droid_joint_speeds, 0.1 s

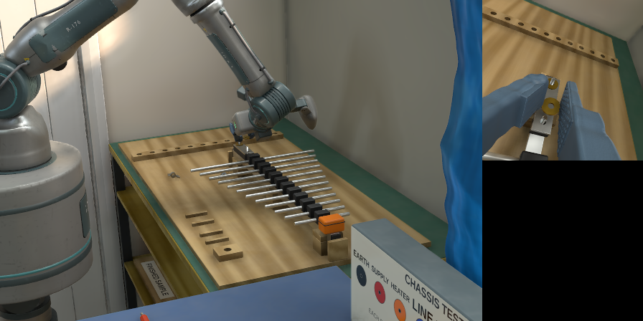R joints 14 50 98 60 73 26, 574 73 124, -4 86 -50, 99 10 9, 17. Torso joints 147. Base. Camera 177 -1748 707, 19 92 -33, 97 -22 -5

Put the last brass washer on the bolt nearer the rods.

[0.01, 0.13, -0.13, -0.08, 0.09, 0.02, 0.82, 0.000, 0.000, 0.000, 0.00]
